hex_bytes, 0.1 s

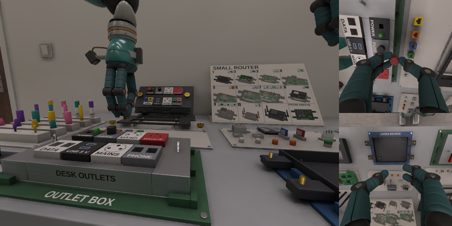R 264 -83 203, 0 100 0, -99 0 11, 30, tips 0 -24 146, 12 23 147, -12 23 147. L -102 42 315, 0 100 -4, 13 4 99, 12, tips 0 15 145, 12 -14 146, -12 -15 146. Base. Camera 133, 0 16 99, 100 0 0

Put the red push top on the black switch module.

800800800800800800C188008008008008008008008008008E67748147FF800813FFF800800800800800800800800800800800800
